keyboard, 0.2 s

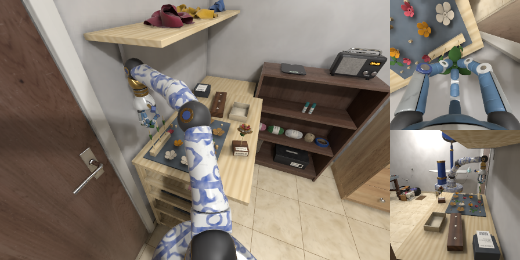R -216 457 593, 3 100 -2, -99 3 -15, 11, tips 0 -14 147, 12 6 146, -12 6 146. Base. Camera 1504, 0 65 76, 100 0 0

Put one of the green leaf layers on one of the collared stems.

> a1 f3 s14 l1 x11 middle 1 0 -1
